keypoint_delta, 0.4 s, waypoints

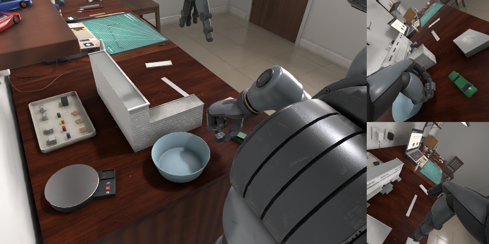R 42 277 706, 0 100 0, -52 0 86, 96, tips 17 -13 122, 29 106 124, 6 107 125, -18 107 121. L 111 485 507, -8 99 -9, 75 0 -66, 5, tips 15 -32 122, 25 -63 124, 6 -45 64, -13 -42 57. Camera 540, 1 66 75, 100 -2 0

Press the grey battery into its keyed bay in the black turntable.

R500500500 L423468481546494491559501488t504480494i498521492m500500500r500501500
